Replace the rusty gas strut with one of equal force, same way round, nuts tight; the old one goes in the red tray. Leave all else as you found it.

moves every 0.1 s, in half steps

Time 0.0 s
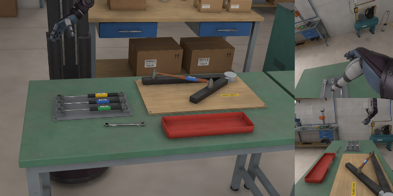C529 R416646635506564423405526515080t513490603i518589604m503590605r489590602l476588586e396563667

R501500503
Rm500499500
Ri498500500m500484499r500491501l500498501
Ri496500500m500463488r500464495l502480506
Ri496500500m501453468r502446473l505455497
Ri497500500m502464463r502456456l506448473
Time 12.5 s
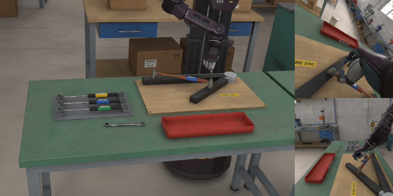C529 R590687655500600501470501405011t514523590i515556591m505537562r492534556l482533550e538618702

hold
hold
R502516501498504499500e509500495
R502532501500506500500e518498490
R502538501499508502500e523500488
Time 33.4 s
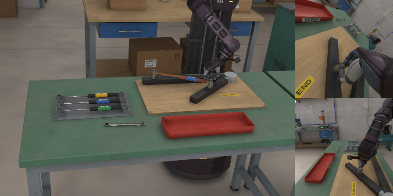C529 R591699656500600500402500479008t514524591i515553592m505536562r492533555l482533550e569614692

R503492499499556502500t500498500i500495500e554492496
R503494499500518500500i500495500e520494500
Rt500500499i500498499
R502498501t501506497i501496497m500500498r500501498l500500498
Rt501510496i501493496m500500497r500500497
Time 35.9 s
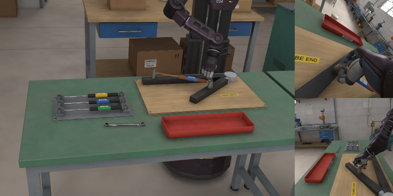C529 R590699655501600501458501409012t514522590i515557591m505536560r492535552l482533547e541625702

R505498504501628503500r500499504l500500501e630438436
R501496503498628504500t500505500i500496500m500500502l501500503e640430447
R500494500498628504500e638444466
R503492499499614502500i500496500e613472483
R504492500499574502500t500497500i500496500e571488495
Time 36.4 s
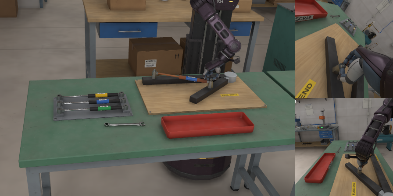C529 R591699655500600500401500489006t514526591i515553591m505536562r492533555l483533550e572613692

Ri500496501
Ri500496500
Rt500502499i500499499
Rt500502500i500498500
Rt500504500
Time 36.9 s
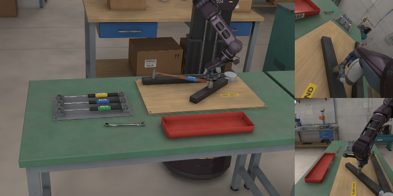C529 R591698655500600500400500494005t514525590i515549592m505536562r492533555l483533550e575612692

Rt500504501
Rt500504501i500500499
R502500501t501501499i501497498
R502500501500486500500t501504497i501494497m500500498r500500498l500500498
R500500500500442500500t502507496i502491496m500500497
R497500501500398500500t501507497r500500497l500500498e446466498
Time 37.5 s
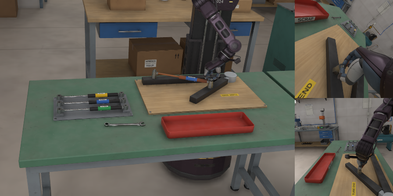C529 R591698655500600500405500470003t515526590i516548591m506536560r492533554l482533549e574611692

R497498501500376500500t501508497i502491496m500500497l500500498e427466502
R499500502501370498500i501492496m500500497r500500498e398490513
R500500500501370498500t500509496r500500498l500500498e370520529
R502500501501370498500m500500497r500500498e358542546
R500500500500370500500e372542554
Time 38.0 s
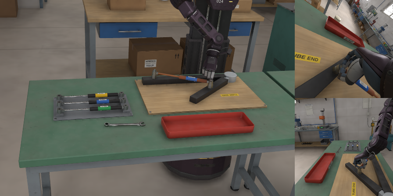C529 R590698655500600501484501401003t515527590i517548592m506536556r492533551l482533546e548611696

R500500500500370500500m500500497r500500498l500501498e400528551
R500502500500374500500e432512539
R500502500499386497500t501506498i500494497l500500499
R500500500497432497500t501502499i500498499m500500501r500500501l500499501e496478498
R498498499498488499500t500498500i500501500
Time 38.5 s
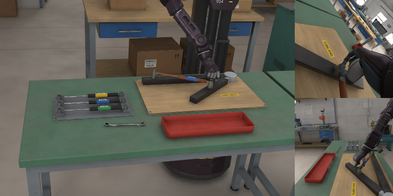C529 R591698654500600500563500423003t515527590i516549592m506536554r492533550l482533545e535611702

R499500502500548500500t499496500i500503500
R497500503500592500500t499495501i500505500
R497498503498618499500t500494501i499508500m500500504r500500502l500500501
R499498502498628499500t500498500i499508499m500500505
R505500504500628500500i498504500m500500505l500500501e574524468
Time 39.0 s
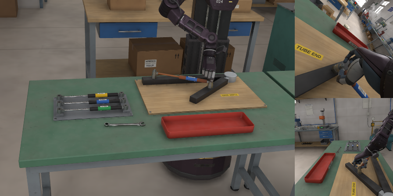C529 R590698655501600501485501401013t514521590i516558591m506536559r492533552l482533546e536624705

R506500505499628502500t500501500i499500500m500500504r500500502l500500501e601486447
R507500503501628503500l500500501e629444433
R504498502500628504500t500504500i500496500m500500502r499501503l501500503e644428440
R500494500500628504500t500505500i500495500e642438459
R502492501498624504500i500495500e625462480
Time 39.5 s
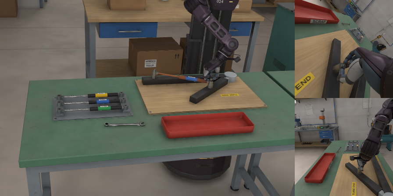C529 R590699656500600501405501468008t514524591i515554592m506536562r491534555l482533549e565615693

R504492500497584501500t500498500i500495500r500500501l500500501e580484493
R503492497497538501500i501495500e538494498
R500496500t501501499i501498499
Rt501506498i501496497m500500498r500500498l500500498
R502498501500500500500t501507498i501496497m500500497
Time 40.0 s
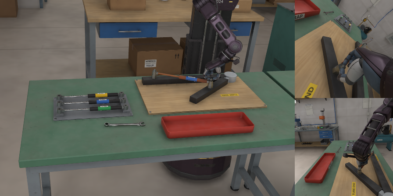C529 R591698655500600500400500494004t515526590i516549590m506536561r492534555l482533549e575612692

Rt501506498i501495498r500500497
Rt501506498i501494498m500500497l501500498
R501498503500478500500t501507498i501493497m500500497r500500498
R499500502500430500500t501507497i501492496r500500498l501501498
R497500501500392500500t501508497m500500497r500500498l500500498e446464498
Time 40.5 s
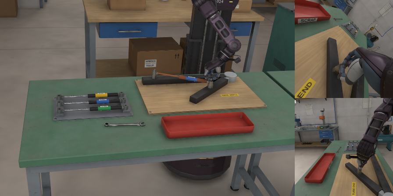C529 R591698655500600500406500465003t515527590i516548591m506536557r492534552l483534546e573610692

R497500501502374501500i501492496r500500498l500500498e421474504
R499500502503370499500m500500497r500500498l500500498e390502516
R500500500501370498500e367526532
R502500501501370498500m500501498r500501498e362542547
R500500500498370499500e376540556
